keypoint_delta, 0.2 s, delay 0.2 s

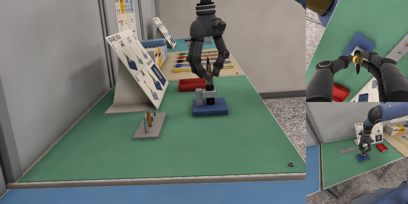R 160 209 1068, 0 100 0, -92 0 -40, 21, tips 0 -22 177, 15 20 178, -15 22 178. Base. Camera 337, -3 26 96, 99 11 0

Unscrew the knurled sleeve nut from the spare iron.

R499499499475500504524501502t500521491i500485494m500483494 B500500500
